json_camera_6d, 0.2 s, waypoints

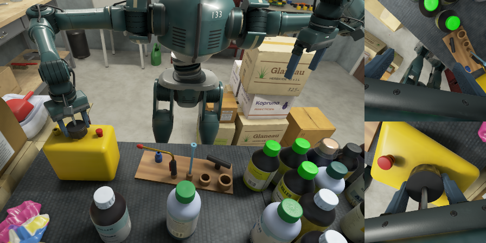R -353 22 713, -5 74 67, -74 42 -53, 58. L 361 -156 646, -5 75 66, -85 32 -43, 110. Base. Camera 731, 6 -74 -66
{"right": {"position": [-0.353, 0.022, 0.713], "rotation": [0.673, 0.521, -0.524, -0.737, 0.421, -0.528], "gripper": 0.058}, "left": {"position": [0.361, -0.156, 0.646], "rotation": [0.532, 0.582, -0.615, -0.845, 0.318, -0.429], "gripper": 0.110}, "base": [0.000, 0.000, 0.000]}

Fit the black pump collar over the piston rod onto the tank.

{"right": {"position": [-0.354, 0.022, 0.713], "rotation": [0.674, 0.522, -0.524, -0.737, 0.421, -0.529], "gripper": 0.069}, "left": {"position": [0.361, -0.156, 0.646], "rotation": [0.531, 0.582, -0.616, -0.845, 0.318, -0.429], "gripper": 0.110}, "base": [0.000, 0.000, 0.000]}
